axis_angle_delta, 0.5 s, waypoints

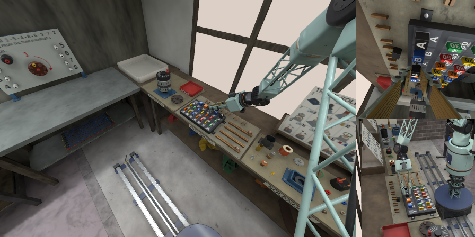R 716 574 69, 1 71 -71, -100 0 -1, 26. Base. Camera 35 266 711, 47 48 -74, 71 -70 0

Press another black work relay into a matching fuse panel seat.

position: -0.1 -0.1 -0.6; gripper: 0.1
base: 0.0 0.0 0.0
